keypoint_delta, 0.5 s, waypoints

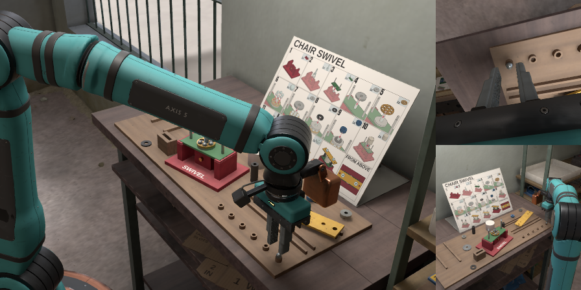R 122 694 779, 0 100 0, -57 0 82, 24. Camera 757, 0 52 86, 100 0 0

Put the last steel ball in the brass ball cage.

R498528500499501504504501496
